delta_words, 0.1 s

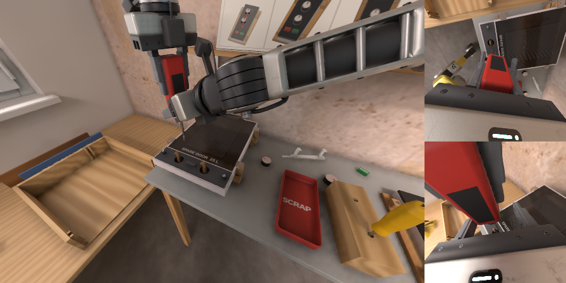R -79 170 333, -57 49 66, 76 0 65, 75. L -84 109 323, 1 100 0, 77 -1 64, 42. Base. Head 0 40. Camera 426, 0 64 76, 100 0 0

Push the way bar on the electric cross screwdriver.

R right 2 away 2 tipaway 0 close 1 L left 1 up 1 near 1 tipleft 1 close 10 B500500500
